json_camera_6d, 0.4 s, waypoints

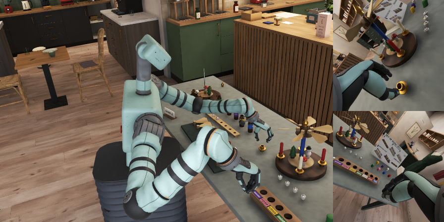R 232 222 880, 10 88 46, 100 -9 -4, 0, tips 12 36 104, 18 44 105, 3 41 105. L 480 142 1518, 9 89 45, -94 -7 33, 33, tips 13 -17 104, 18 -63 106, 3 -62 105. Base. Camera 928, -10 -89 -45
{"right": {"position": [0.232, 0.222, 0.880], "rotation": [-0.007, -0.459, 0.889, 0.995, -0.088, -0.038], "gripper": 0.000, "thumb": [0.012, 0.036, 0.104], "index": [0.018, 0.044, 0.105], "middle": [0.003, 0.041, 0.105]}, "left": {"position": [0.480, 0.142, 1.518], "rotation": [-0.320, 0.459, -0.829, -0.943, -0.067, 0.327], "gripper": 0.033, "thumb": [0.013, -0.017, 0.104], "index": [0.018, -0.063, 0.106], "middle": [0.003, -0.062, 0.105]}, "base": [0.000, 0.000, 0.000]}

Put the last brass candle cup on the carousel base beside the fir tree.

{"right": {"position": [0.232, 0.222, 0.880], "rotation": [-0.006, -0.458, 0.889, 0.995, -0.087, -0.038], "gripper": 0.000, "thumb": [0.013, 0.040, 0.103], "index": [0.018, 0.042, 0.104], "middle": [0.003, 0.040, 0.104]}, "left": {"position": [0.482, 0.168, 1.533], "rotation": [-0.320, 0.459, -0.829, -0.943, -0.067, 0.327], "gripper": 0.025, "thumb": [0.013, -0.019, 0.104], "index": [0.018, -0.059, 0.106], "middle": [0.003, -0.060, 0.105]}, "base": [0.000, 0.000, 0.000]}
